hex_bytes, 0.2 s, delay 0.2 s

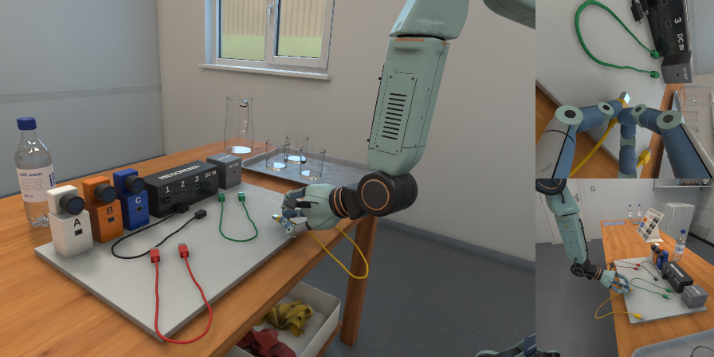R 56 337 691, -60 51 62, 29 -58 76, 2, tips 0 -11 144, -2 1 139, -9 10 145. Base. Camera 389, 2 34 94, 100 -5 0

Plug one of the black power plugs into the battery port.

7F67F380A800800800FA180074883F8BE87285C752871864800800800
